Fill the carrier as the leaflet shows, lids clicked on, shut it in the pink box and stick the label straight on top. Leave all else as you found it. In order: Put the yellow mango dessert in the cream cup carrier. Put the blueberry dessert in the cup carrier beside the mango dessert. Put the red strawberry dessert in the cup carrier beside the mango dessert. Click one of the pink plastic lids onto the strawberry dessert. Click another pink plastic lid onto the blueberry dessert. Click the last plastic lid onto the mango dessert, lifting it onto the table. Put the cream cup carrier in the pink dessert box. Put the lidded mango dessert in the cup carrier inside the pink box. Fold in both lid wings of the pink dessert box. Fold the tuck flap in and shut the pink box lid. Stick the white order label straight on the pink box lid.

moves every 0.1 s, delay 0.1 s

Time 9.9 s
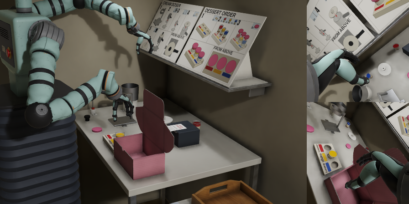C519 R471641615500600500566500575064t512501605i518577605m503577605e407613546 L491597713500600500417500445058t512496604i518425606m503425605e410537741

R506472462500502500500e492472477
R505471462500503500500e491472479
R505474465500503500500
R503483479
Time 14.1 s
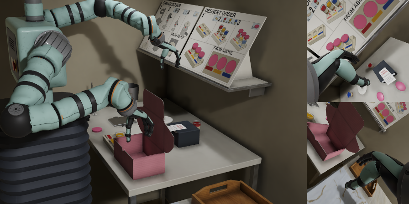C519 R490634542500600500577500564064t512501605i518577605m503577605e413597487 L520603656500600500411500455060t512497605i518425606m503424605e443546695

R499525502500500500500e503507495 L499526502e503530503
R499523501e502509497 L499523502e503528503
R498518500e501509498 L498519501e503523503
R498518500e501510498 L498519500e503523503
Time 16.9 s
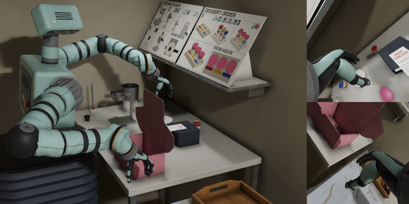C519 R490670543500600500577500564064t512501604i518577605m503577605e416610485 L514646690500600500420500440060t512497605i518425606m503424605e435589723

L490511549500493500500
L490511549500493500500
L490510549501493500500
L490510549501493500500
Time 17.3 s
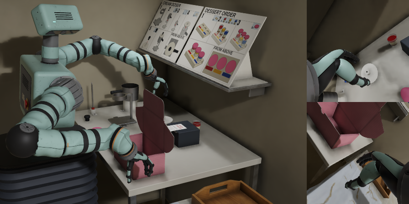C519 R490670543500600500577500564064t512501605i518577605m503577605e416610485 L509651712500600499427500432060t512497605i518425606m503424605e425593731

L490511548500492500500
L491511548500492500500e486505509
L491510549500493500500e489504507
L490510548500493500500
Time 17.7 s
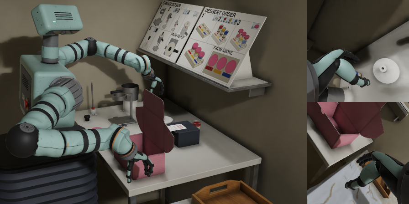C519 R490670543500600500577500564064t512501605i518577605m503577605e416610485 L505657733500600499435499424060t512497605i518425606m503424605e419595735

L490510548501493500500
L491512546501493500500
L493518534500495499500
L495524519500497499500
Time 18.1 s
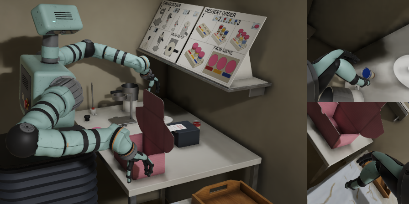C519 R490670543500600500577500564064t512501605i518577605m503577605e416610485 L501663754499600499443499418060t512497605i518425606m503424605e416600737

L497517508
hold
hold
hold
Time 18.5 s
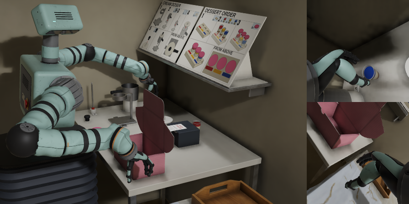C519 R490670543500600500577500564064t512501605i518577605m503577605e416610485 L501669757500600499445499417060t512497605i518425606m503424605e416603737

hold
hold
L500499500
L501499500
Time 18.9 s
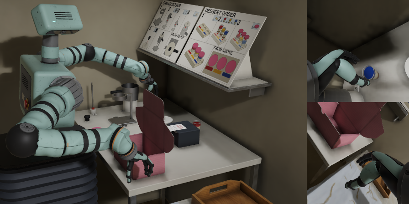C519 R490670543500600500577500564064t512501605i518577605m503577605e416610485 L501669757500600499445500417060t512497605i518425606m503424605e416603737

hold
hold
hold
L498508499t500496500i500503500m500505500
L498516498
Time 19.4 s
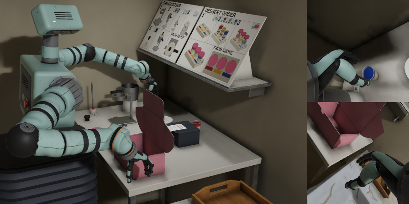C519 R490670543500600500577500564064t512501605i518577605m503577605e416610485 L501669757500600499445500417060t512497605i518425606m503424605e416604737

L498517499t500496500m500505500
L498516500t500496500i500503500m500505500
L499514500t500496500i500503500m500505500
L499513500t500496500i500503500m500505500
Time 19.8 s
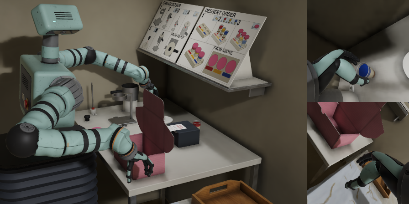C519 R490670543500600500577500564064t512501605i518577605m503577605e416610485 L501677757500600499445499417050t513492605i518428606m504431605e417608736

L499507500t500496500i500503500m500505500
Lt500496500i500504500m500505500
Lt500496500i500504500m500505500
Lt500496500i500505500m500505500
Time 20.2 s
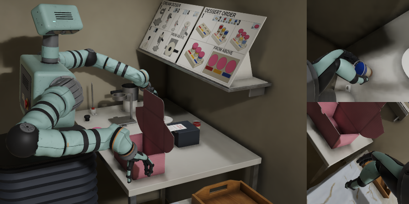C519 R490670543500600500577500564064t512501605i518577605m503577605e416610485 L501680757500600499445500417041t513488605i518432606m504437605e418609736

Lt500501500i500505500m500501500
Li500506500
Li500507500
L499496500t500498500i500502500m500501500
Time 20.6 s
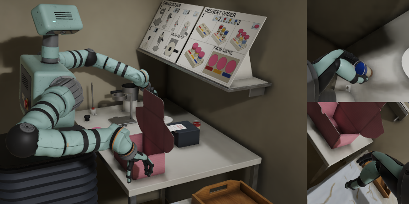C519 R490670543500600500577500564064t512501605i518577605m503577605e416610485 L501680757500600499445500417038t513489605i518438606m504438606e418609736

L499485500t501490499i500504499m500503499
L498473498t501483497i500508497m500505498e497483503
L497472489500501500500t501480496i500512497m500506498
L497477478500502500500m500506498
